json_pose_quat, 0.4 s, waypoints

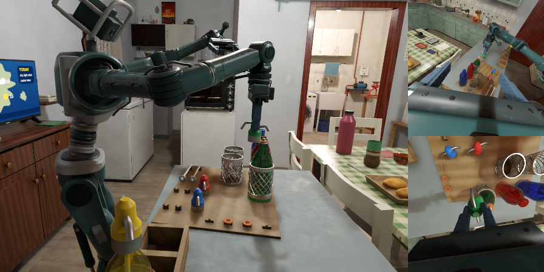R 480 -454 263, -1 1 -100, 41 91 0, 27. L 596 -9 500, -3 -93 -37, -100 4 0, 110. Base. Camera 37 -1167 421, 35 91 -23, 93 -36 2
{"right": {"position": [0.480, -0.454, 0.263], "rotation": [0.004, -0.208, -0.978, -0.003], "gripper": 0.027}, "left": {"position": [0.596, -0.009, 0.500], "rotation": [0.404, 0.575, -0.596, 0.389], "gripper": 0.110}, "base": [0.000, 0.000, 0.000]}

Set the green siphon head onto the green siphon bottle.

{"right": {"position": [0.516, -0.470, 0.278], "rotation": [0.001, -0.119, -0.993, 0.000], "gripper": 0.016}, "left": {"rotation": [0.404, 0.575, -0.596, 0.388]}, "base": [0.001, 0.000, 0.000]}
